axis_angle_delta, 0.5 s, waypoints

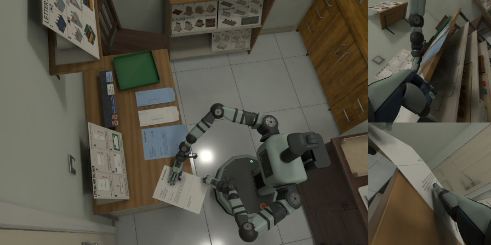R 610 -72 788, 14 21 -97, 50 83 25, 25, tips 47 87 62, 22 121 81, 6 129 85, -15 121 83. L 438 -2 811, 27 -21 -94, -73 59 -34, 0, tips 17 -38 67, 14 -40 104, 5 -37 63, -9 -34 56. Base. Camera 750 282 2589, -13 -36 -93, -98 17 7

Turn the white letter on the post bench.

right position: -1.6 -2.6 -0.8; rotation: -0.73 0.68 0.05 1.9; gripper: 0.9; thumb: 0.0 0.0 0.0; index: 0.0 -0.1 0.2; middle: 0.0 -1.1 1.1; ring: -0.1 -0.2 0.2
left position: 0.2 6.3 -0.3; rotation: 0.40 0.43 0.81 0.1; thumb: 0.0 0.0 0.1; index: 0.0 0.1 -0.1; middle: 0.0 0.0 0.0; ring: 0.0 0.0 0.0
base: 0.0 0.0 0.0
